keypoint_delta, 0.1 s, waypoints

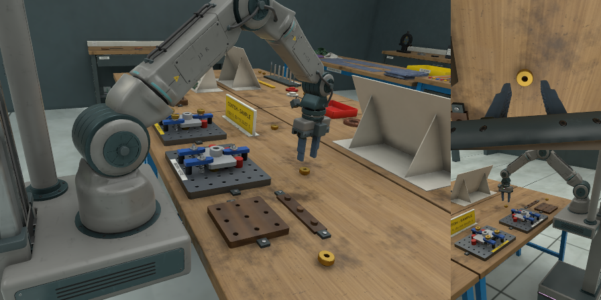R 267 395 921, 0 100 1, 85 0 53, 44. Base. Camera 460, 1 39 92, 100 -3 0

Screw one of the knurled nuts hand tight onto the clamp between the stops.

R500520500500500500501500499 B500500500
